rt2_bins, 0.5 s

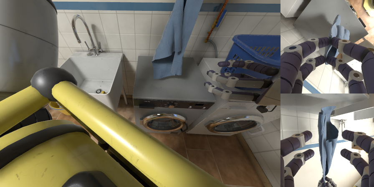R 619 -70 1108, 29 91 -30, -95 31 0, 79, tips 29 -53 235, 29 52 235, -29 52 235, -29 -52 235. L 716 164 1416, 20 -1 -98, -95 22 -20, 0, tips 30 20 233, 29 -5 233, -29 -17 234, -29 8 234. Camera 135 42 1394, 52 34 -78, 55 -84 0

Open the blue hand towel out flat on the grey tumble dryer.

0 128 128 128 128 128 128 155 128 128 128 128 128 128 128 128 128 128 128 128 111 125 164 132 127 112 255 128 128 128 128 128 128 128 128 128 128 128 128
